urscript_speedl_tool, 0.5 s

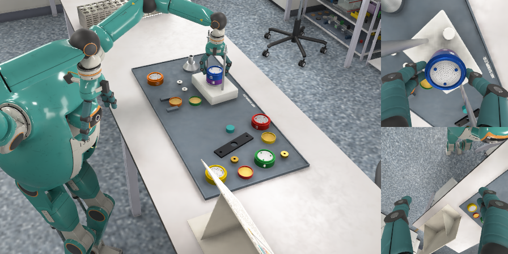R -247 742 895, 0 100 0, 32 0 95, 126, tips 0 -75 146, 12 74 147, -12 74 147. L 117 997 1532, 0 100 -1, 97 0 -24, 72, tips 0 48 145, 12 -42 146, -12 -42 146. Base. Camera 1108, 1 65 76, 100 -1 0

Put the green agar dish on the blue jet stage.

speedl(in_tool([0.000, 0.000, 0.000, 0.00, 0.00, 0.00]), a=5) # right
rq_move(0) # right
set_thumb([0.000, 0.000, 0.000]) # right
set_index([0.000, 0.000, 0.000]) # right
set_middle([0.000, 0.000, 0.000]) # right
speedl(in_tool([-0.009, 0.015, -0.108, 0.00, 0.00, -0.18]), a=5) # left
rq_move(73) # left
set_thumb([0.000, 0.012, 0.000]) # left
set_index([0.000, -0.019, 0.000]) # left
set_middle([0.000, -0.020, 0.000]) # left
set_base([0.000, 0.000, 0.000])
